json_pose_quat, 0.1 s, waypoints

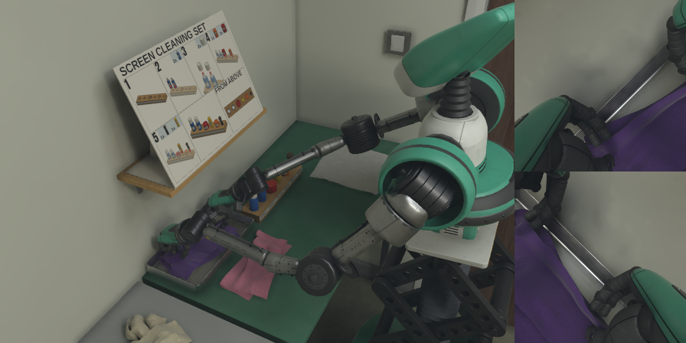R 635 146 24, 14 3 -99, 97 20 14, 19, tips 15 29 125, 24 63 126, 6 64 125, -10 40 66, -21 40 60. L 657 315 39, 12 -3 -99, -97 23 -12, 17, tips 15 -31 125, 24 -63 125, 6 -62 126, -10 -41 66, -21 -39 59. Base. Camera -90 1070 1029, 43 -70 -57, -87 -49 -5
{"right": {"position": [0.635, 0.146, 0.024], "rotation": [0.044, 0.629, 0.774, 0.057], "gripper": 0.019, "thumb": [0.015, 0.029, 0.125], "index": [0.024, 0.063, 0.126], "middle": [0.006, 0.064, 0.125], "ring": [-0.010, 0.040, 0.066], "little": [-0.021, 0.040, 0.060]}, "left": {"position": [0.657, 0.315, 0.039], "rotation": [0.036, -0.619, 0.783, -0.050], "gripper": 0.017, "thumb": [0.015, -0.031, 0.125], "index": [0.024, -0.063, 0.125], "middle": [0.006, -0.062, 0.126], "ring": [-0.010, -0.041, 0.066], "little": [-0.021, -0.039, 0.059]}, "base": [0.000, 0.000, 0.000]}

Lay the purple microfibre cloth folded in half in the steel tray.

{"right": {"position": [0.634, 0.145, 0.023], "rotation": [0.041, 0.624, 0.778, 0.053], "gripper": 0.018, "thumb": [0.015, 0.030, 0.125], "middle": [0.006, 0.063, 0.125], "ring": [-0.010, 0.041, 0.066]}, "left": {"position": [0.656, 0.314, 0.028], "rotation": [0.030, -0.619, 0.783, -0.043]}, "base": [0.000, 0.000, -0.001]}
